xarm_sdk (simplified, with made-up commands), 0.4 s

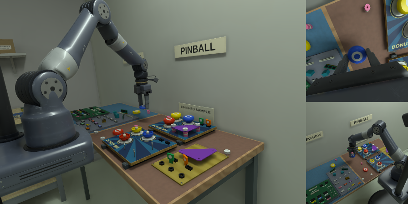R 545 188 84, 1 0 -100, -1 -100 0, 53. Base. Camera 8 -665 312, 56 80 -21, 80 -59 -9
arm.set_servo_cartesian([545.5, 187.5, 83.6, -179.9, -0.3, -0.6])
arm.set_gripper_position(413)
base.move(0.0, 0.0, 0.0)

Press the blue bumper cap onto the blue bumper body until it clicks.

arm.set_servo_cartesian([492.8, 102.4, 90.0, -180.2, -0.1, -0.6])
arm.set_gripper_position(336)
base.move(0.1, -0.1, 0.0)
